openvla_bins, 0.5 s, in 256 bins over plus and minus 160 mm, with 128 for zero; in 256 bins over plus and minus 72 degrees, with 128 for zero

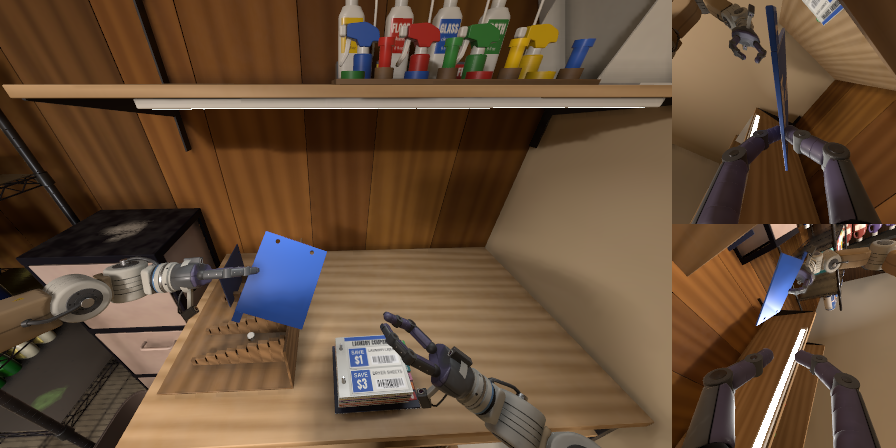R 98 184 409, -80 -57 22, -32 9 -94, 24, tips 0 -21 146, 0 20 146. L -179 100 481, 99 -5 15, -14 16 98, 0, tips 0 7 145, 0 -7 146. Base. Head -2 32. Camera 1502, 0 -85 -53

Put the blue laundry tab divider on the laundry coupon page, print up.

112 109 130 124 124 133 48 128 128 128 128 128 128 188 131 112 142 168 110 0 128 128 128 128 128 128 128 128 128 128 128
